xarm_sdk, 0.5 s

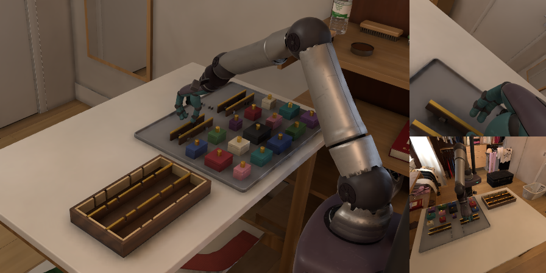R 657 -249 57, 0 1 -100, 99 -14 0, 21, tips 15 29 124, 24 65 125, 6 64 125, -10 41 66, -21 39 60. Base. Camera -55 990 880, 39 -75 -53, -87 -50 6
arm.set_servo_cartesian([656.5, -249.4, 56.8, 180.0, -0.5, 81.7])
arm.set_gripper_position(185)
arm.move_thumb(14.7, 28.6, 123.8)
arm.move_index(23.9, 64.6, 125.1)
arm.move_middle(6.1, 64.4, 125.1)
arm.move_ring(-9.7, 40.7, 65.7)
arm.move_little(-21.4, 39.0, 59.6)
base.move(0.0, 0.0, 0.0)

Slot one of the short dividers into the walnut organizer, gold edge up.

arm.set_servo_cartesian([656.9, -250.0, 34.8, 180.3, 0.0, 81.2])
arm.set_gripper_position(75)
arm.move_thumb(14.7, 34.4, 123.9)
arm.move_index(24.0, 56.8, 125.2)
arm.move_middle(6.1, 55.7, 125.2)
arm.move_little(-21.5, 39.0, 60.0)
base.move(0.1, 0.0, 0.0)
